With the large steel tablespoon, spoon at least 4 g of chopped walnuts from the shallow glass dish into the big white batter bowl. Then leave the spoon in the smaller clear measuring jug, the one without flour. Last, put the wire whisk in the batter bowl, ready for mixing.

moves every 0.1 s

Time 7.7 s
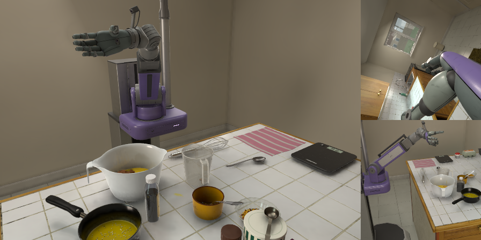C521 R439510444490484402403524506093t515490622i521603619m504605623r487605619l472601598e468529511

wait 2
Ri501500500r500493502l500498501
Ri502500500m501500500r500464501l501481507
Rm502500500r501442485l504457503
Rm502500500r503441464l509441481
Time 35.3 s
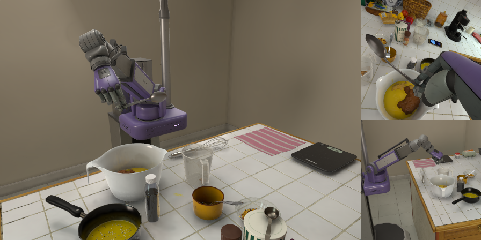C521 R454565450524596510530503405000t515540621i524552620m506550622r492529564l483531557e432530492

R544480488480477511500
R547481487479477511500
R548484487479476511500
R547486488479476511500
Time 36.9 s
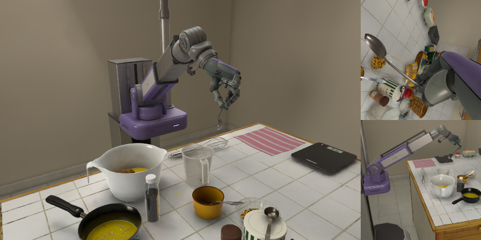C521 R532558425491565425597522507000t514540621i523552620m506550622r492529564l483531557e500527480

R553521484484477513500
R553525483482477513500
R550528484480478513500
R548531485479480513500
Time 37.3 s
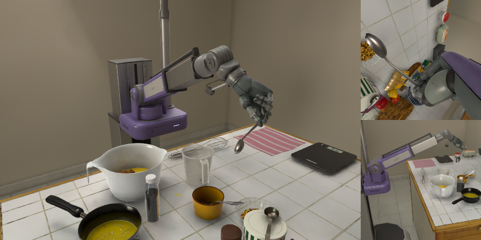C521 R553567418505545411587543526000t514540621i522552620m506550623r492529564l483531557e517538475

R545534486477481512500
R541537486477483511500
R536540487478485509500
R530539489480487507500
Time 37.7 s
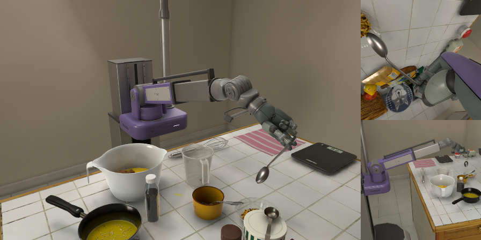C521 R574583411525513404569567527000t514540621i522552620m506550623r492529564l483531557e530558473

R520531493486491504500
R511519496492495502500
R503509499496498501500
hold
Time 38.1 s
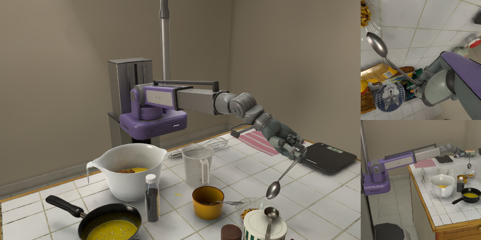C521 R579590410531503405565572524000t514540621i522552620m506550623r492529564l483531557e534569472

hold
hold
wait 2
R498498500
R497498500
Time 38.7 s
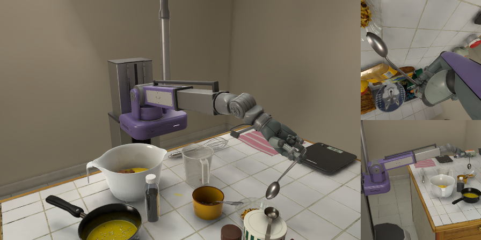C521 R579590410531503405565572524000t514540621i522552620m506550623r492529564l483531557e534570472

hold
hold
hold
R499508500
R500519499499499500500
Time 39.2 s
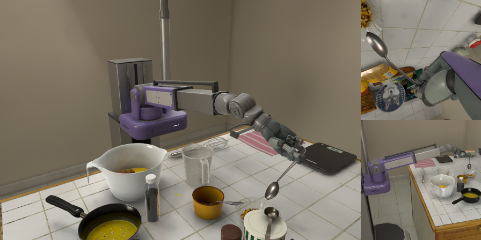C521 R578592409531504405565572524000t514540621i522552620m506550623r492529564l483531557e534571472

R502525499
R502526500498500502500
R502524501498500503500
R502522502499500504500
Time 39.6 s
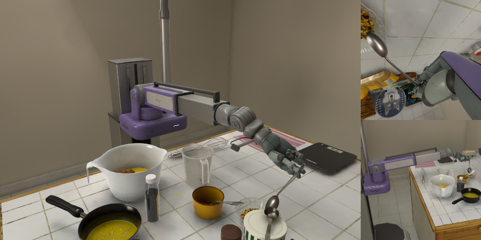C521 R580603409531502405563574522000t514540621i522552620m506550623r492529564l483531557e535580472

R502521501497502507500
R500520500495503509500
R496518500495504511500
R491515499495504512500
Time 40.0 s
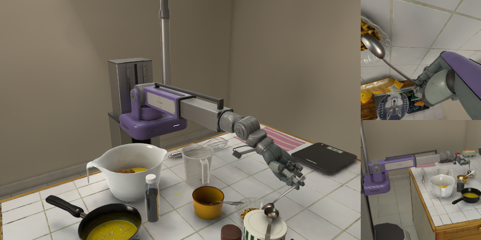C521 R580612409528500404554583516000t514540621i522552620m506551623r492529564l483531557e539587474

R489513498496502512500
R488512498497501512500
R489511498497500511500
R491510499497500511500
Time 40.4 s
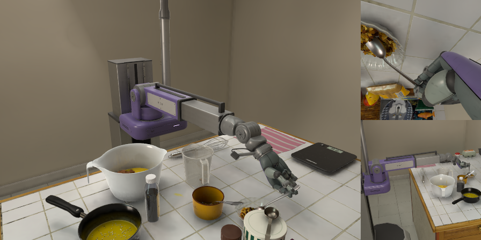C521 R576617408526499403541591510000t514540621i522552620m506551623r492529564l483531557e540591475

R494510499498500511500
R497510500498501512500
R499510501497501513500
R499510501497500513500
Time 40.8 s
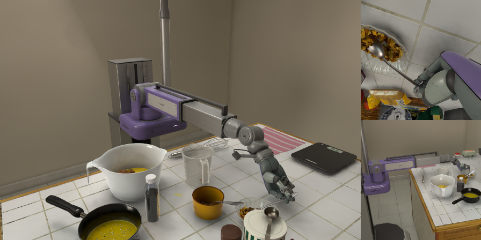C521 R574622408526500403522597506000t514540621i522552620m506551623r492529564l483531557e543594475

R498508500497500513500
R498505500497500513500
R499502501497500513500
R499500501497500514500
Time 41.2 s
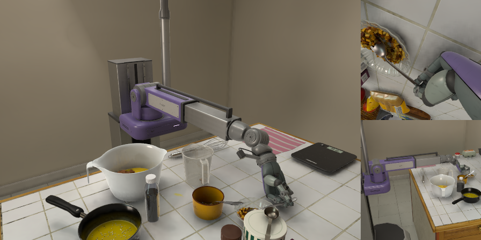C521 R574625407527500404503600501000t514540621i522552620m506551623r492529564l483531557e548596476

R500498501496501514500
R502497501496501514500
R503496501496500515500
R503495501496500516500
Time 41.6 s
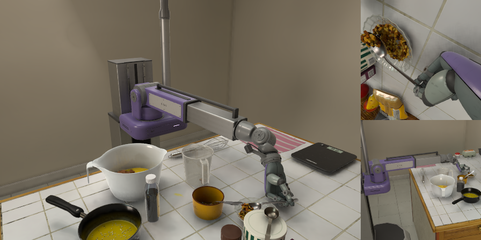C521 R575625408526500404482598496000t514540621i522552620m506551623r492529564l483531557e554597477

R503493502497500515500
R504491502497500513500
R503490502498501510500
R502492501498501507500
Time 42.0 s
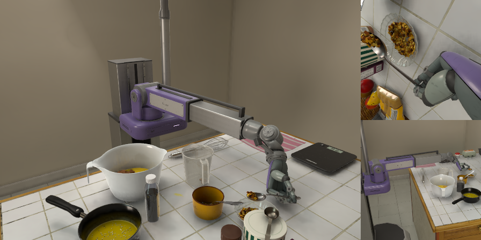C521 R577622408526501403463593492000t514540621i522552620m506551623r492529564l483531557e560596478

hold
R499497500
R499498500500500500500
hold
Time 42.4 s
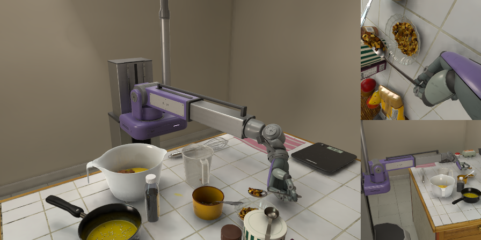C521 R577621408526501403460591491000t514540621i522552620m506551623r492529564l483531557e561596479

hold
hold
hold
hold
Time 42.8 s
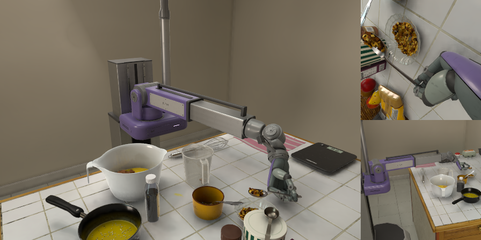C521 R577621408526501403460591491000t514540621i522552620m506551623r492529564l483531557e562596479

hold
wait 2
R498495501
R497490502501500499500
R495481503503500499500
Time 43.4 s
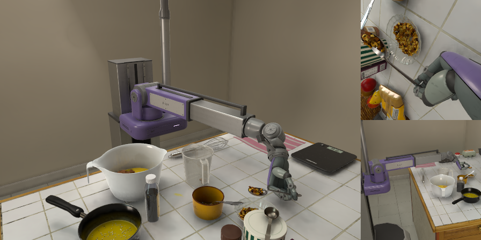C521 R577619409526502403461592491000t514540621i522552620m506551623r492529564l483531557e561594479

R493474504505500498500t501523489m499487493
R492469505505500498500
R490468505505501498500
R485467505503503498500
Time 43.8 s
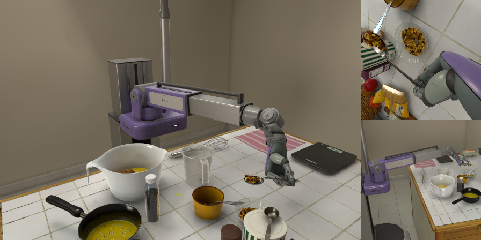C521 R574608410525508404463593498000t514539621i522552620m507550623r492529564l483531557e558581479

R480468505502505499500
R473471507501508500500
R467475508500510500500
R460482510500512500500
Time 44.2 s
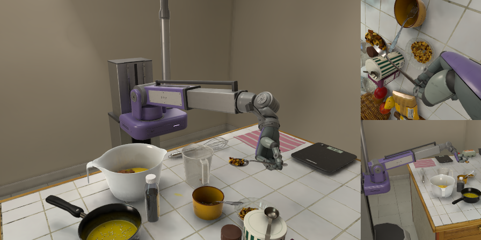C521 R563596413516510402464593504000t514539621i522552620m507550623r492529564l483531557e553570481

R455487510500514500500
R452493510499515500500
R451496510499515500500
R451497511500515500500
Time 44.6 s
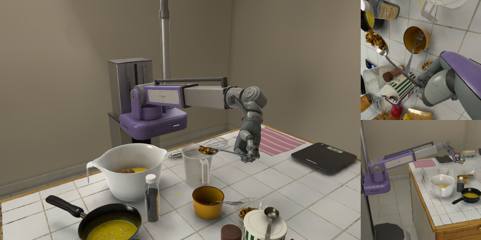C521 R544593417496510401466594511000t514539621i522552620m507550623r492529564l483531557e543568483

R450498511500515500500
R449499511500515500500
R448500511500515500500
R449500510500515501500
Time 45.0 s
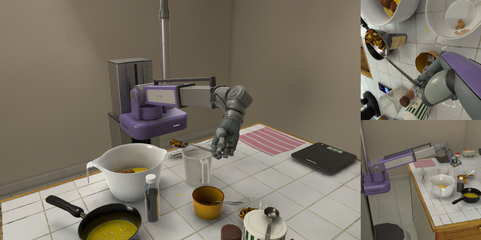C521 R522593421475510404469594517000t514539621i522552620m507550623r492529564l483531557e532567484

R451500510500514501500
R454500509500513500500
R457500509500512500500
R460500509500512500500
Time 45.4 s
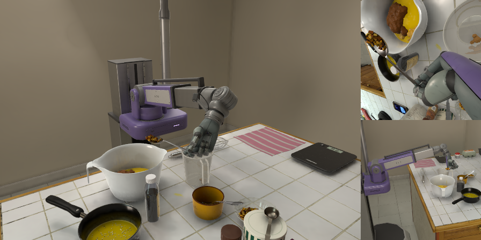C521 R502593425458510410473593523000t514539621i522552620m507550623r492529564l483531557e521568484

R463499508500511498500
R470497506501508493500
R478495504502506488500
R487491503503504481500
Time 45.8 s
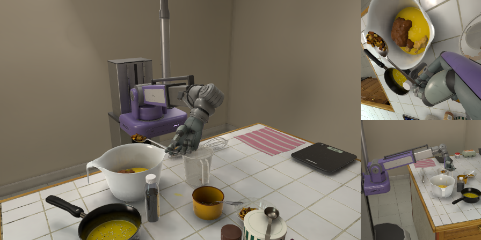C521 R490593428449514415482595526000t514539621i522552620m507550623r492529564l483531557e511565483

R492489501503502475500i499491496m498488493
R494488500503501472500
R493488499503500472500
R490489499503500472500
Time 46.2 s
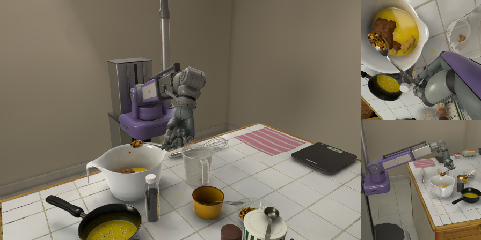C521 R487589428457538418522592531000t515540621i524553620m506550623r492529564l483531557e497552481

R488490498502500471500
R486491498503501471500
R483492498503501471500
R481494497503501472500
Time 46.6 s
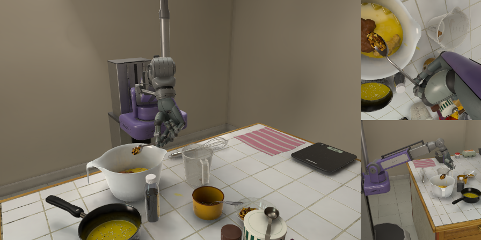C521 R482586427475556421557574535000t515540621i524553620m506550623r492529564l483531557e477545478

R480496497503501472500
R478497497503501472500
R477498497503501471500
R476498497504501471500
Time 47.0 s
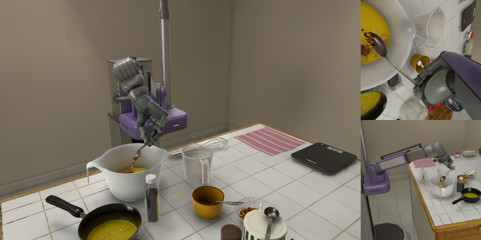C521 R474585426499565424583543536000t515540621i524553620m506550623r492529564l483531557e454547476

R475496497504501472500
R476496497503501474500
R478497497503501475500
R483498498502501481500
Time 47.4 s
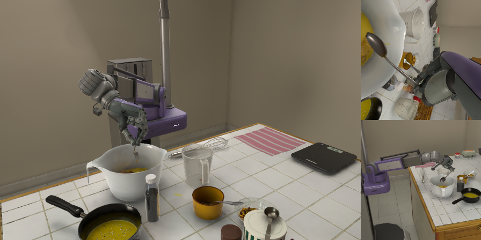C521 R465584425524565428593506536000t515540621i524553620m506550623r492529564l483531557e432554472

R489499499501500489500
R496499500501500495500
R499500500
hold
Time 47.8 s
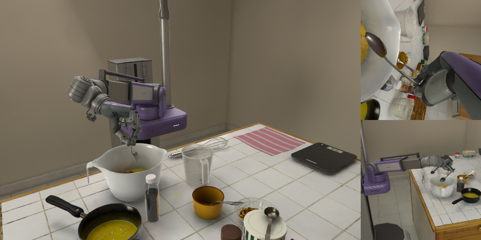C521 R462584424530563429593495536000t515540621i524552620m506550623r492529564l483531557e427557471

hold
Rt501523489
hold
R501499501
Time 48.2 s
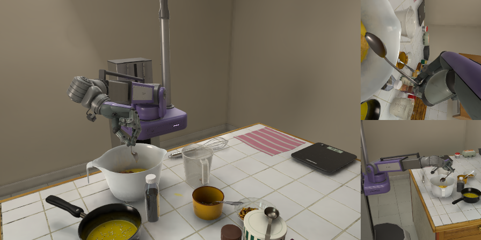C521 R462584424530563429593496536000t515540621i524552620m506550623r492529564l483531557e427557471

R502499501
R502500501
hold
hold
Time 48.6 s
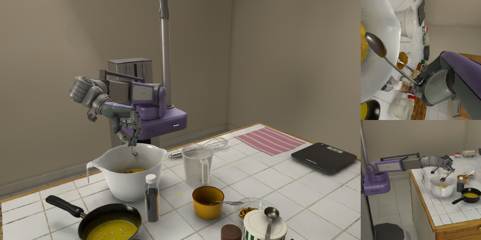C521 R463584424530563429593496536000t515540621i524553620m506550623r492529564l483531557e428557472

hold
R513490499498500502500
R527480497496500504500
R542474495494500507500
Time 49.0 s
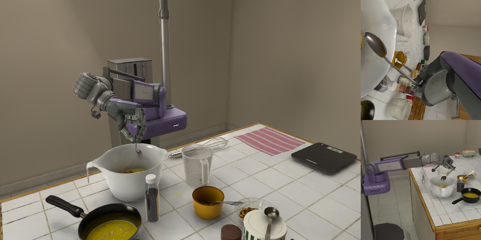C521 R468580423529562427593499536000t515540621i524552620m506550623r492529564l483531557e433554472

R553473493493499508500
R559476492492498509500
R561480492492498509500
R561484492492497509500
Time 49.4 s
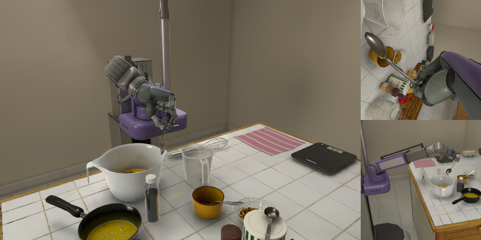C521 R492570420522557421592515537000t515540621i524552620m506550623r492529564l483531557e456543471

R561488491493496509500
R561493491493495509500
R560497492493494509500
R560501492492494509500
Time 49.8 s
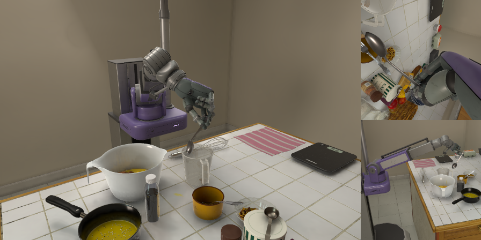C521 R517567416520552417586532541000t515540621i524553620m506550623r492529564l483531557e480539468

R560505491491494508500
R559510492489493508500
R559515492488493508500
R559519492486494507500t502523488m498487492
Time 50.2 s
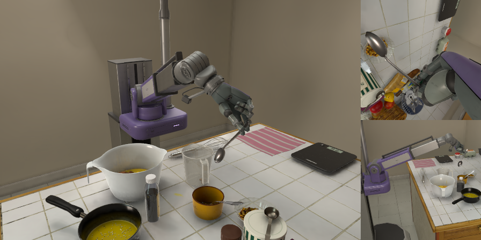C521 R543571412522542412577548542000t515540621i524553620m506550623r492529564l483531557e504542466

R559523492483494506500
R556527493481494505500
R552531493480494505500
R545535493480494504500
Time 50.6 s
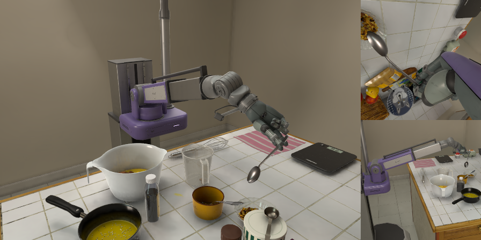C521 R568581408527520406569564533000t516540621i524553620m507550623r492529564l483531557e525556468

R538538495482495502500
R523540497488497501500
R510539499494499501500
R503533501498500502500
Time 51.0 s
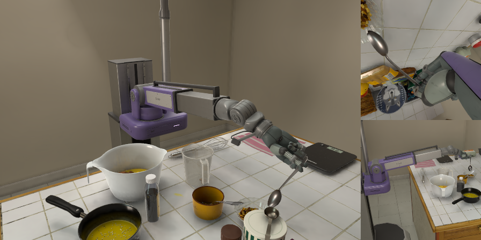C521 R580597407531503405566571524000t516540621i524553620m507550623r492529564l483531557e534575470

R502527501499500504500
R501523501498500506500
R501523501497501507500
R499521500496503509500
